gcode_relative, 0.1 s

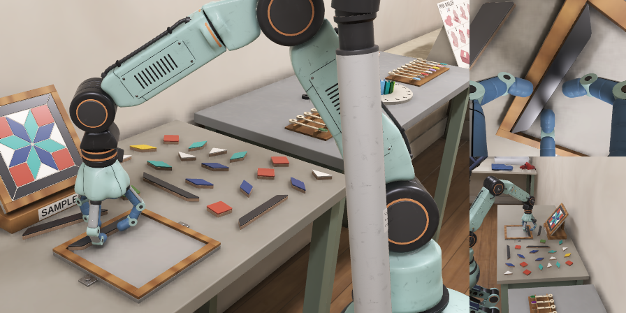R 399 256 15, 1 -6 -100, -100 1 -1, 38, tips 0 -27 133, 23 13 132, -23 13 133. Base. Camera -327 895 597, 53 -75 -40, -80 -59 5

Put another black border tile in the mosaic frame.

G91 G1 X2.5 Y-1.3 Z7.1 A0.5 B0.1 C-0.5 S37.6
